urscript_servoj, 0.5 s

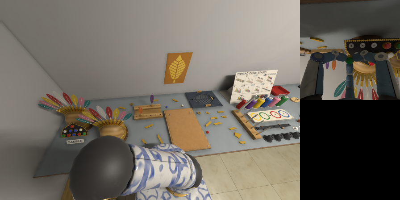R joints -89 33 7 137 -78 55 110, 219 301 932, 76 -1 -65, 35 85 40, 16, tips 0 -17 131, 14 8 131, -13 7 131. Torso joints 586. Base. Camera 18 143 1609, 67 -7 -74, -11 -99 0
servoj([-1.5618, 0.5837, 0.1254, 2.3969, -1.3534, 0.9620, 1.9273])
rq_move(226)
set_thumb([0.000, -0.017, 0.131])
set_index([0.014, 0.008, 0.131])
set_middle([-0.013, 0.007, 0.131])
set_torso([0.586])
set_base([0.000, 0.000, 0.0000])

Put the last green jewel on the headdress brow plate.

servoj([-1.6053, 0.6841, 0.1235, 2.3613, -1.3844, 1.0026, 1.9915])
rq_move(253)
set_thumb([0.000, -0.013, 0.128])
set_index([0.006, 0.004, 0.126])
set_middle([-0.007, 0.003, 0.127])
set_base([0.000, 0.000, -0.0006])
